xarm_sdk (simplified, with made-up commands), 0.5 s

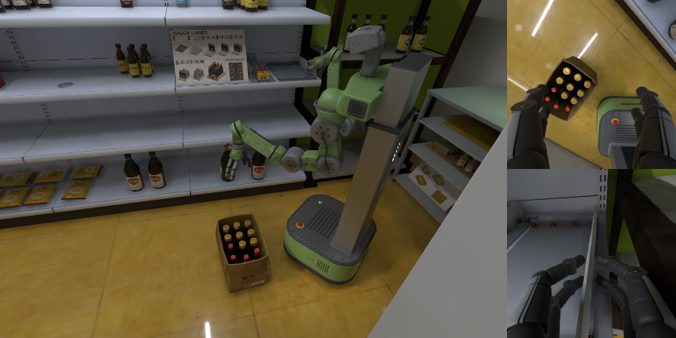R 527 -488 959, 74 -45 -50, -55 -83 -6, 14, tips 18 -16 147, 18 13 147, -18 13 146, -18 -16 146. L 485 288 587, 0 0 -100, -1 -100 0, 126, tips 19 74 147, 18 -74 147, -18 -74 147, -18 74 147. Base. Camera -294 1176 1489, 48 -63 -60, -78 -62 3
right.set_servo_cartesian([526.6, -487.7, 958.9, -173.4, -59.8, -39.2])
right.set_gripper_position(92)
right.move_thumb(18.4, -16.4, 146.7)
right.move_index(18.4, 13.2, 146.8)
right.move_middle(-18.4, 13.1, 146.4)
right.move_ring(-18.4, -16.2, 146.4)
left.set_servo_cartesian([484.5, 288.0, 587.1, -179.9, 0.0, -0.3])
left.set_gripper_position(850)
left.move_thumb(18.7, 74.3, 146.8)
left.move_index(18.4, -73.6, 147.2)
left.move_middle(-18.4, -73.9, 146.9)
left.move_ring(-18.4, 73.5, 146.8)
base.move(0.0, 0.0, 0.0)

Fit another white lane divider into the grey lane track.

right.set_servo_cartesian([527.4, -487.0, 996.5, -173.4, -59.8, -39.2])
right.set_gripper_position(88)
right.move_thumb(18.4, -17.0, 146.9)
right.move_index(18.4, 12.8, 146.8)
right.move_middle(-18.4, 12.8, 146.5)
right.move_ring(-18.4, -16.6, 146.2)
left.set_servo_cartesian([484.5, 287.9, 587.2, -180.0, 0.0, -0.3])
left.move_thumb(18.7, 75.1, 146.8)
left.move_index(18.4, -73.7, 147.1)
left.move_middle(-18.4, -74.0, 146.8)
left.move_ring(-18.4, 73.6, 146.8)
base.move(-0.1, 0.1, 0.0)
